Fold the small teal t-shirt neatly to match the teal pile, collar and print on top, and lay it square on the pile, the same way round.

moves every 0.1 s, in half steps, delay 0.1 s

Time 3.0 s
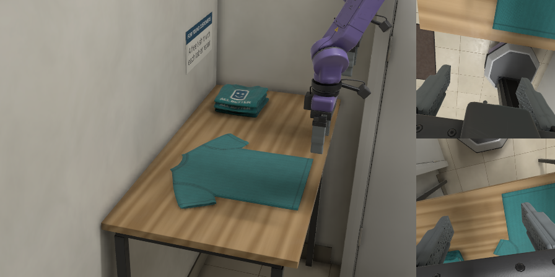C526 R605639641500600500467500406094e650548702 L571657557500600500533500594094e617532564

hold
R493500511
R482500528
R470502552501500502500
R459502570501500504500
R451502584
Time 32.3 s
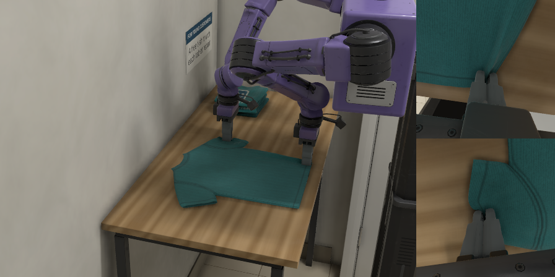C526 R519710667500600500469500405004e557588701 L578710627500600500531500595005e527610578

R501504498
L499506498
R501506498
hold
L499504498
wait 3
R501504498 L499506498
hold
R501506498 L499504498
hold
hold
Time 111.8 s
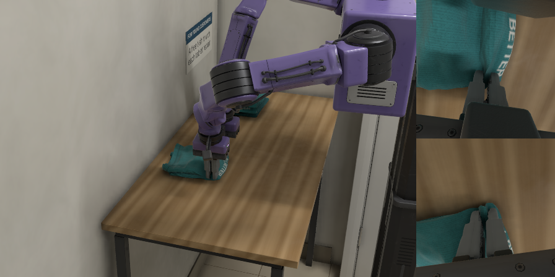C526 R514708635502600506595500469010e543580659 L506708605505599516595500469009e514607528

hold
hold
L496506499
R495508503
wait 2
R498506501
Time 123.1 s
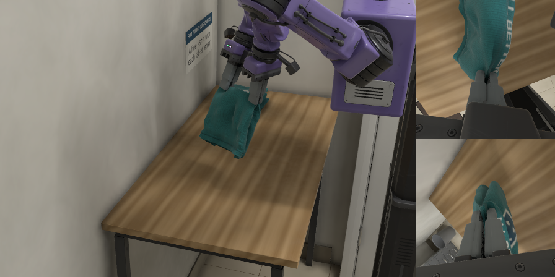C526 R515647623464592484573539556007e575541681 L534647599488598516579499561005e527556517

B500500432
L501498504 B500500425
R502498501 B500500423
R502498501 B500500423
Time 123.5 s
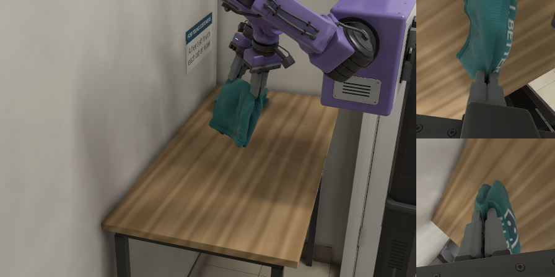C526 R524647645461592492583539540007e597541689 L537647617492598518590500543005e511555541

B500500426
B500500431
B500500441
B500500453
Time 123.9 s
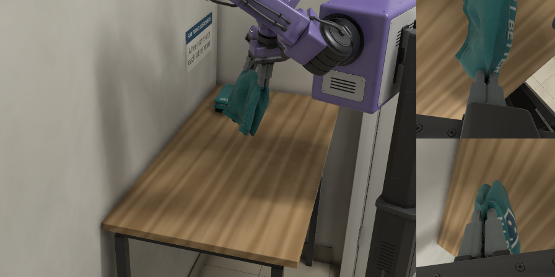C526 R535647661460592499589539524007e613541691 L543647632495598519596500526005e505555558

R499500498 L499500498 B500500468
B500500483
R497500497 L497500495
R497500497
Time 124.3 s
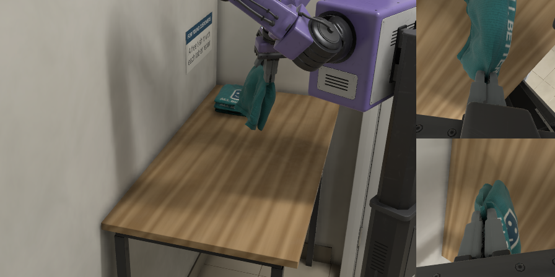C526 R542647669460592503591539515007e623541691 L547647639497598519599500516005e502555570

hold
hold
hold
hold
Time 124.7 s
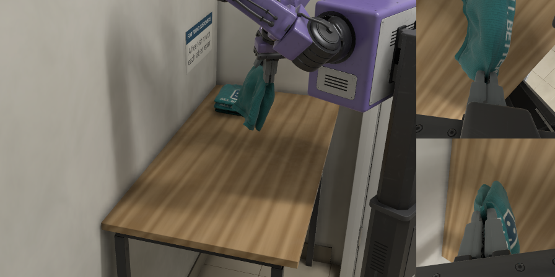C526 R542647669460592503591539515007e622541691 L547647639497598520599500516005e502555569

hold
hold
R494500500503496495500 L498498501502496494500
R487498503505492489500 L497498505503492488500
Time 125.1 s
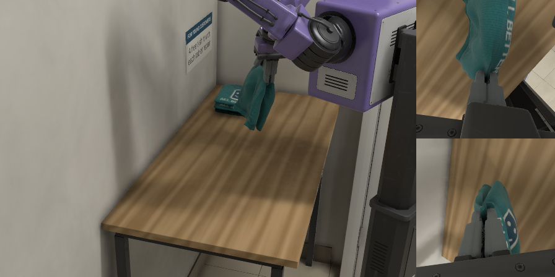C526 R542647669461592503591539515007e622541691 L547647639497598520599499517005e501555569

R480498505506488483500 L496498509505486481500
R473498508510484478500 L492498514508482475500
R468498512513480474500 L493496519512478470500
R467496516516476471500 L492496525512474468500
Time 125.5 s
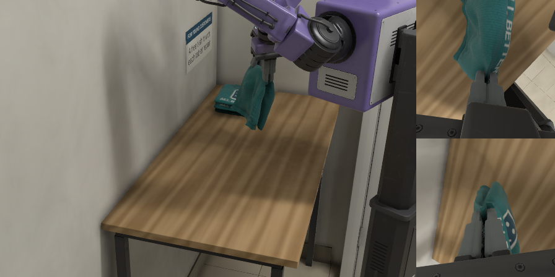C526 R538647670470595505593528524007e618545693 L546646641507597523596488525005e499559564

R466496520516474469500 L492496529515472467500
R467496523516472471500 L493496533515472467500
R469496525518472472500 L494496538517472467500e480544472
R470498529519472474500 L495496542519472468500e483542477
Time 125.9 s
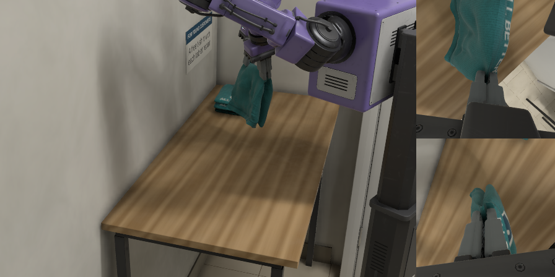C526 R533646673484598510592511539007e610550693 L545646645519593532588469537005e496565560

R471498532521472474500 L496498547518470470500e485538486
R470498536521474476500 L497498551520470470500
R472496538521474476500 L499498553520472472500
R473498541520474478500 L498496555519472474500
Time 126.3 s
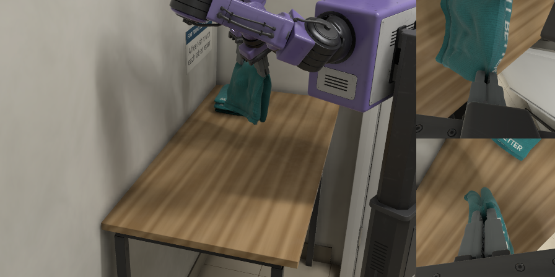C526 R529646678494598518586496550007e605553690 L545646652526586543577454545005e494569558

R476498543522472481500 L497496559519472476500
R476498545522472481500 L498498562521472476500
R477498548521472483500 L498498564520472478500
R479498548521474483500 L499498566520472478500e494516531
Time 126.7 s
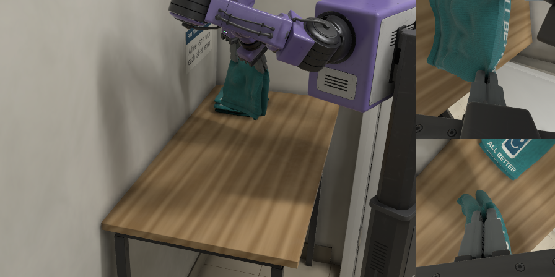C526 R525646684501596528577481561007e599557687 L544645661530578555563441550005e493572560

R479500548521474485500 L500498564520474480500e494520531
R482500547518476486500 L502498565519476482500e491532533
R486500548517478490500 L502498563518478486500
R487498548515480491500 L502498563516480488500
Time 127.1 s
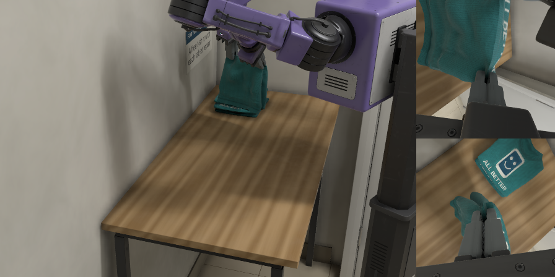C526 R522646692505592538566469568007e595560686 L544645670529569566550430551005e492574565

R493498552515482491500 L504498565515480489500
R494500556515482491500 L505498569515482489500
R497500561514482493500e503516519 L507498576515482491500
R499500568512482493500e507514522 L508498583515482491500
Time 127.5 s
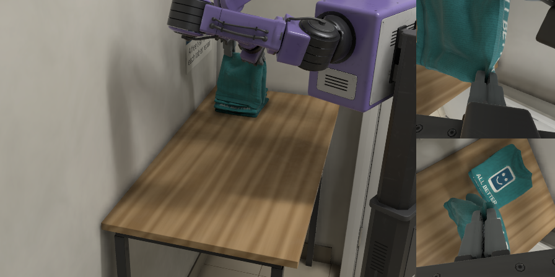C526 R521646700505589545558461571007e594562686 L545645680526562574541424550005e491581571

R501500575512482495500e509514527 L510498587515482491500
R504500580512482493500 L513500592515482491500
R506502582512484495500 L515500595512482493500
R506500582512484495500 L514500597512482493500
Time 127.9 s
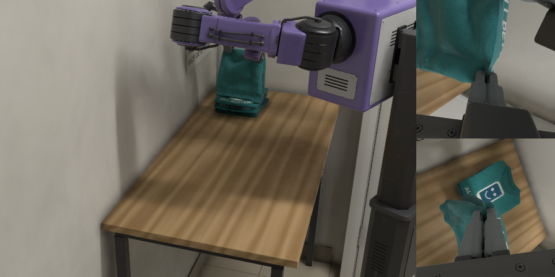C526 R521646711503586551550454574006e595564689 L546645694522556580533419548004e491591580

R508500583512486495500 L514498597512484493500
R508500583511484497500 L516498597512484495500
R509500585511486497500 L518498598512486495500
R510500587511486497500 L518498600512484495500e545564572
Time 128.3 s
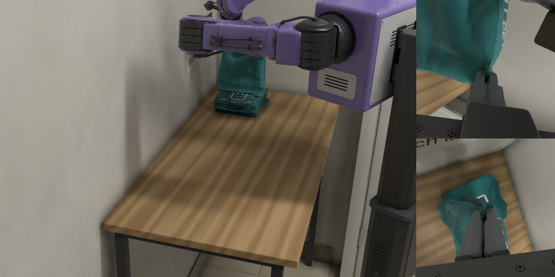C526 R522646725501582557542448575006e598566694 L549646710516550585526415546004e497600594

R512500590511486497500 L519498602512486495500e552564571
R511500592509486496500 L519500604512486495500
R513502592509486496500e524520533 L518500606511486497500
R513502592509486496500 L518500606511486497500
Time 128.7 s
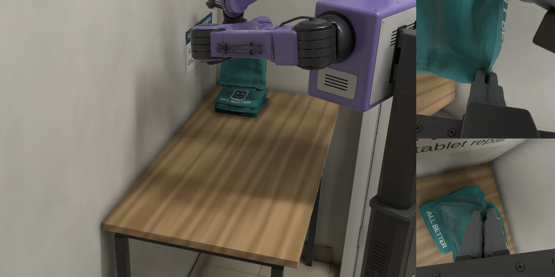C526 R524646737498580560536444575006e600567697 L551646724512546588521412543004e502607602

R514502588509488498500 L518500600509486496500
R512500582509488498500 L518498591509488498500
R512500573507490498500 L516498583507488498500
R512500567507490498500 L515498576507490498500
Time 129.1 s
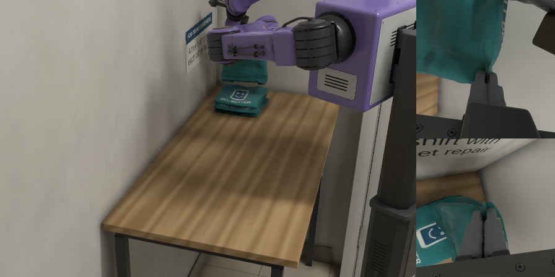C526 R525646751495577563530441574006e604570702 L554646739507542591517410540004e513612613

R511498563506492500500 L513498569507490498500
R508500556504492499500 L513498563
R506500547504494499500 L511500552504494499500
R506500539 L507500543504494499500
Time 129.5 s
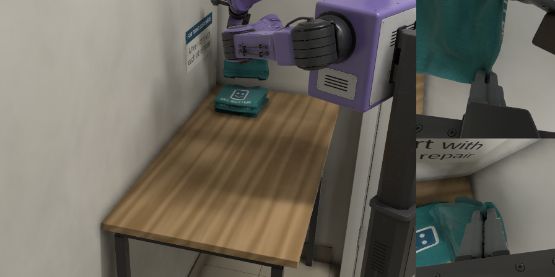C526 R527647761493575565526438574006e606573705 L556646751503539592513408538004e526613622

R506500533504496499500 L507498537
R505498528 L506498533
R503498519502496501500 L505498522502496501500
L503498513
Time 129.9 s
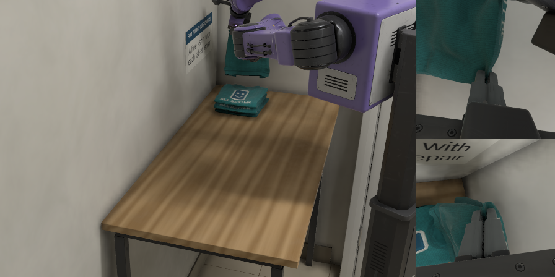C526 R528647765493574566525437573006e606574705 L557646756501537593512408537004e531613625

hold
hold
hold
hold
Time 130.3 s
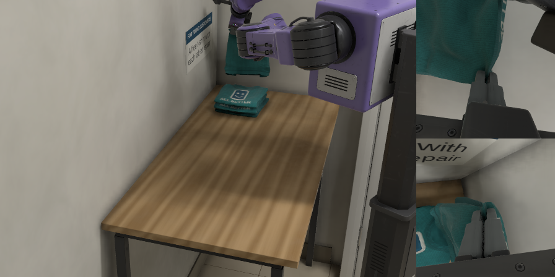C526 R528646766492574566524437574006e607574706 L557646757500537593513408537004e534613626

R500500500
hold
hold
hold
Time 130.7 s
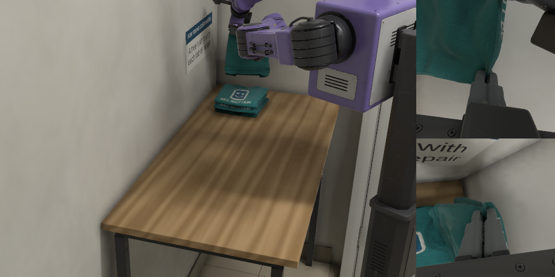C526 R528646766492574566525437574006e607574706 L557646757500537593513408537004e534613626

hold
hold
hold
hold
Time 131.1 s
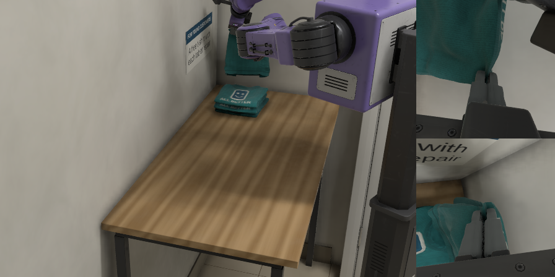C526 R528647766492574566525437574006e607574706 L557646757500537593513408537004e534613626

hold
hold
hold
hold
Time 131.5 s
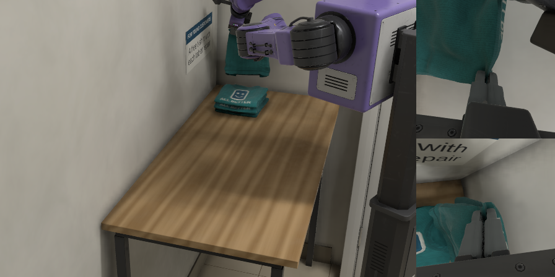C526 R528647766492574566525437574006e607574706 L557646757500537593513408537004e534613626

hold
hold
hold
hold
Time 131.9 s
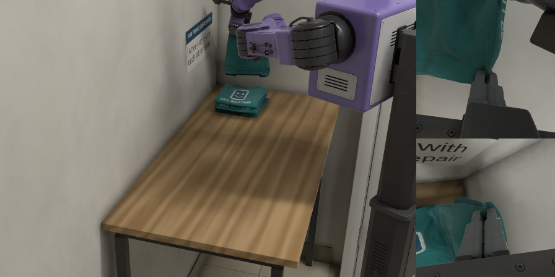C526 R528647766492574566525437574006e607574706 L557646757500537593513408537004e534613626

hold
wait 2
R505506512 L502506501
R509512523498500499500e507518512 L501514502
R512520532 L501520502
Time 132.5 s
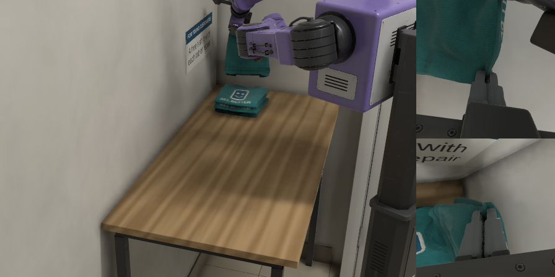C526 R528647767492574566524437574006e607574706 L557646757500537593513408537004e534613626

R514524533 L501524504
R513526528 L501526504
R510528523498500501500 L499526502
R508526517 L500526500
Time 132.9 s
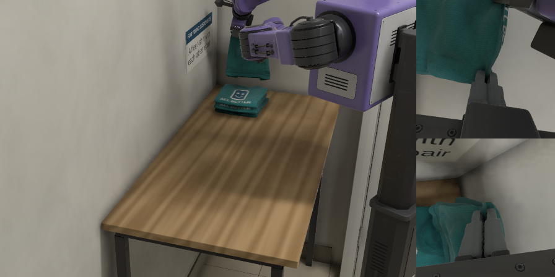C526 R530651772492575566525438574006e608578708 L557650758500537593513408537004e536614626

R505526512 L499526498
R503530505498498501500 L501530498
R502530501 L499532496
R499532496498498501500 L499532496498500499500
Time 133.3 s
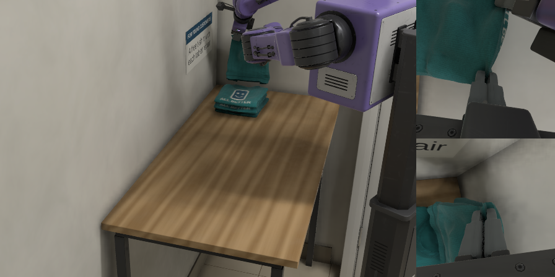C526 R531655774491576565525439575006e608580709 L557654758500537593512408537004e538616626

R498530493498500501500 L498530491
R492528483496500501500 L497528489496500501500
R490524475 L496524484493500502500
R485522463496500501500 L493520480491500504500
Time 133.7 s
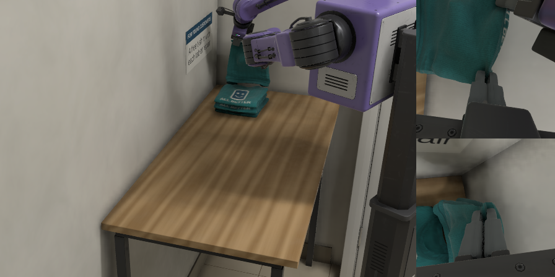C526 R531660772491577563525441576006e607583708 L557659756500539592513409539004e538619626

R484520457 L492520475489500503500
R482518456496500501500 L491518471
R484518459e491508496 L492520469494500500500
R485520461496500501500e493506494 L490520468
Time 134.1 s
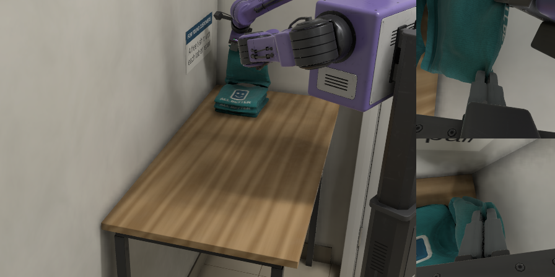C526 R528663765490578562526442577006e605583707 L556662752499543590515411543004e534619624

R485520461495500503500e493506496 L489520470
R485520463495500503500e491508496 L489520470498500501500
R485520461495500503500e491504494 L488520468
R485522461496498501500 L488522466496498501500
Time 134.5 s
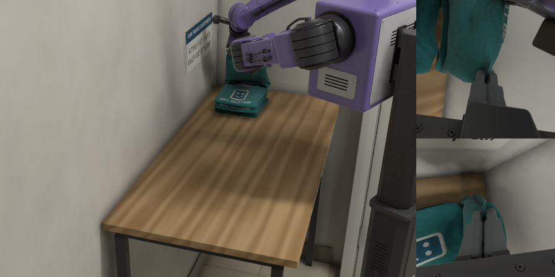C526 R526666761490579560526444579006e604584707 L554665748499544590515411544004e530621622

R487524462496498501500 L488524466494500500500
R487524462494500500500 L488526466491500502500
R487526462 L488528466489500501500
R487526462493500502500 L490528466489500503500
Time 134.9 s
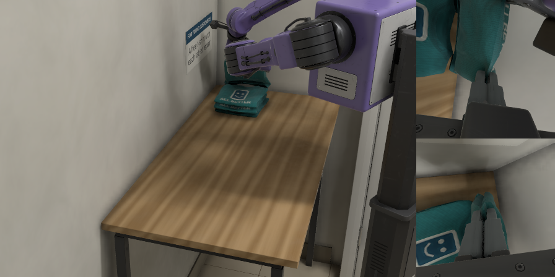C526 R524669755489581558526446580006e602585705 L552669743498547588516413547004e526623618

R487526462 L488530466489500503500
R487528462495500503500 L488530466491500504500
R485528461495500503500 L488530466491500504500
R485530461493500502500 L488530466491500502500
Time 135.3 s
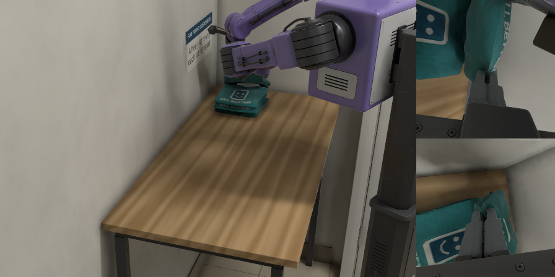C526 R522674748488582555527449582006e599586704 L550674737497552585518416552004e522623615

R485530461 L488530466491500502500
R487530462493500502500 L489530464491500502500
R488530460493500502500 L489530464491500502500
R487530462493500502500 L489532464491498502500
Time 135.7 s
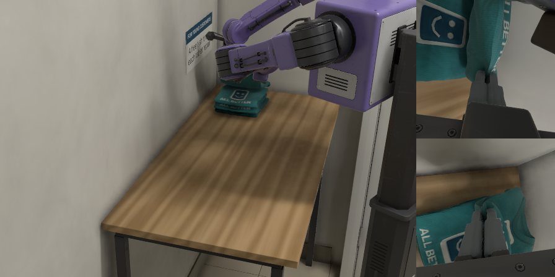C526 R520678743487584553528452583006e598588702 L549678733497555583518418555004e519624613

R487530462493500502500e491520494 L488532466491498502500
R487532464493500502500 L488532466491500502500
R489532464 L488532466491500502500
R489532464494498500500 L488532466491500504500
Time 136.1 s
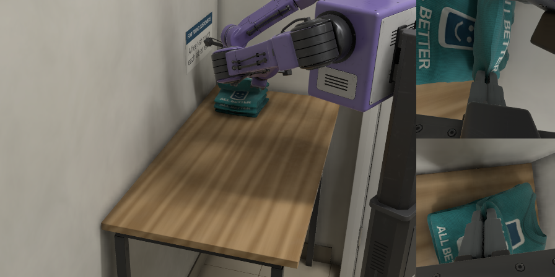C526 R518683737486585550528455585006e596591701 L547683728496559581519421558004e517625610

R489530464494498500500 L488530468
R488526466493500502500 L490526468493500502500
R489522470495500503500 L491522471493500502500
R491520471495500503500 L491520473493500502500
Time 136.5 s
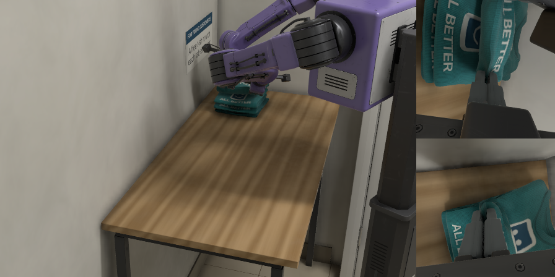C526 R516687732486587547528458586006e594594699 L545687723495562579520424561004e515626608

R491520473 L492520475493500502500
R491518473496500501500 L492518475493500502500
R490516475496500501500 L491518477
R492514475 L493514478494500500500
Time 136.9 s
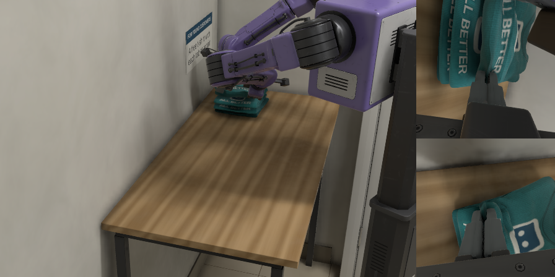C526 R515690728485588546529460587006e593595698 L544690719494564577521426564004e513626606

R493512480 L493512480
R496508484498500501500 L495508486496500501500
L496504491
hold
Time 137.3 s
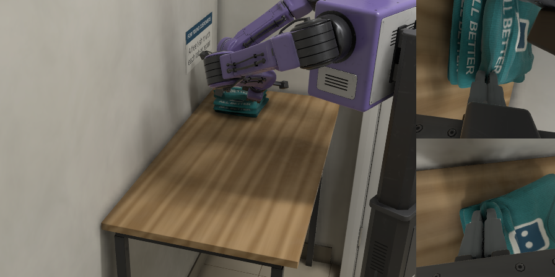C526 R514692725485588545529461587006e592597696 L543692716494566575522427565004e512626604

hold
hold
L500500500
hold
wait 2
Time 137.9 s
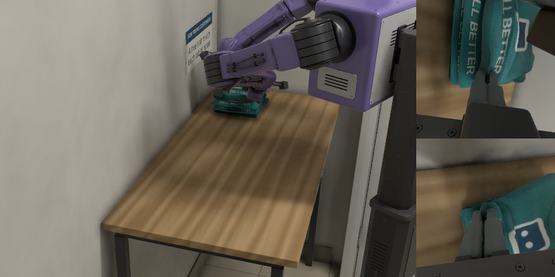C526 R514692725484588544529461587006e592597696 L543692716494566575522428565004e511626604

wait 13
L500498500
R503494505 L503492505
R505486512501500498500 L506486510502500499500
R508478518 L508478517503502497500
R509474521503500497500 L510476519503502497500
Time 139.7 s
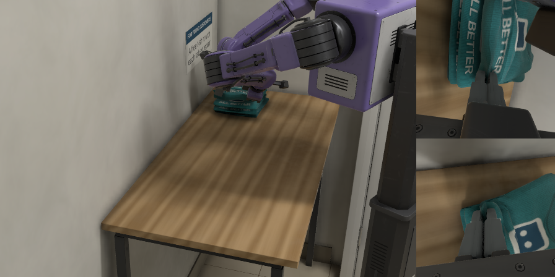C526 R514691726485588544529461587006e592595697 L543691717494566575522427565004e512626605

R510472523e513484514 L510472523503502495500
R512470526503500497500e513484514 L512470524505502495500
R513468528503502497500e517482515 L512468526505502495500
R515466531505502497500e513482514 L513466528505504495500
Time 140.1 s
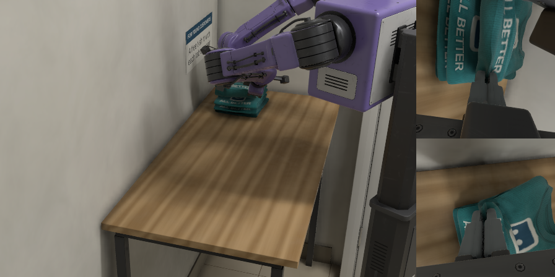C526 R515687729486588545528460587006e594593699 L545687720497564577521425563004e512624606

R516464533505502495500 L513464530505504495500e506478518
R516462535505502495500 L514462533507504496500
R517460538506502493500 L516458533508504494500
R518456542506502493500 L517454538508504494500
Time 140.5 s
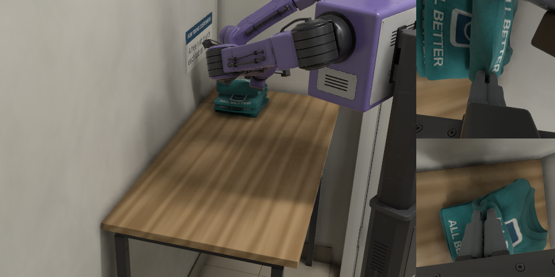C526 R517682733488587548528457586006e595591700 L546682724499562578520423561004e513622608

R520454542506502493500 L519452540510504494500
R520454544508502492500 L521452540510504494500
R520454544508502492500 L520450542510504494500
R521454545508502492500 L521450540510504494500
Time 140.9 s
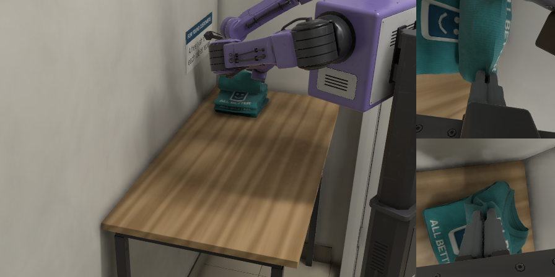C526 R521675741492586551528453584006e598586702 L550674731503558582519420556004e515619612

R521454547508502494500 L518452542510502492500
R521454547508502494500 L519454540512502495500
R521456545508502494500 L520454542512502495500
R519456546508502494500 L520454542512502495500
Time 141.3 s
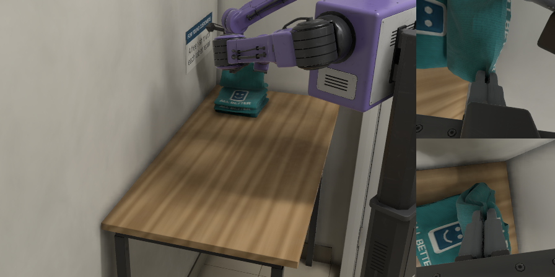C526 R524668748496584554527448581006e600583703 L552667737506553584517416552004e518617616

R520456544508502494500e516486508 L520454542512502495500
R520458544507502496500e516488510 L518456542512502495500
R518460542507502496500e514490510 L517458538512502495500
R517464539507502496500 L516462535511500497500
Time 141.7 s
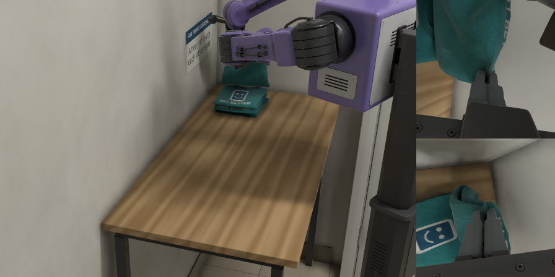C526 R527661754498582558526445579006e602581705 L555660744509548587516413547004e522615619

R514468535507502496500 L514466533509500496500
R512472532 L511470530509500498500
R511474530507500498500 L511470528507500498500
R511476528 L510472525507500498500
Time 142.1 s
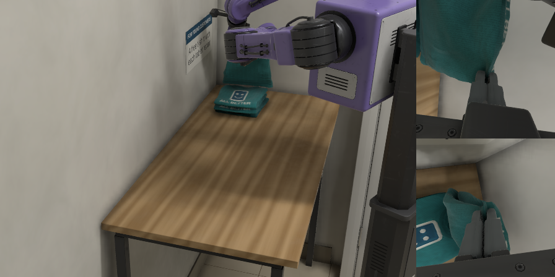C526 R529657759500580560526442577006e603580705 L557656748510544589514411543004e525614621

R510478525505500497500 L510474523
R510478523 L509478521505500497500
R509482521 L508480518505500497500
R508484518502500499500 L504484516504500499500
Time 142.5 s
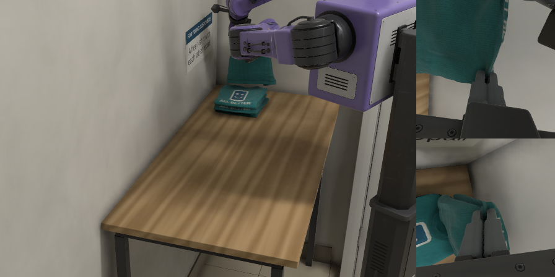C526 R530654764501579562525440576006e604579706 L559652752510542590513410540004e529613624

L505488512
hold
hold
R500498500
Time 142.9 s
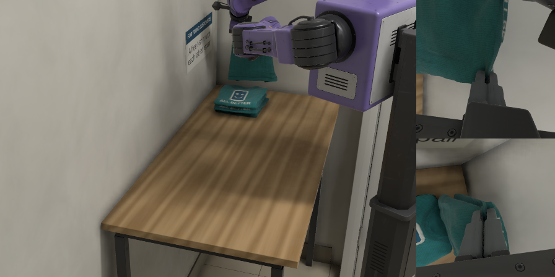C526 R531652766502578562525439575006e604579706 L560650754510540591513409539004e531612625

hold
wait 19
R504504509 L499504502
R508510518 L500510506
R510516525 L500516506
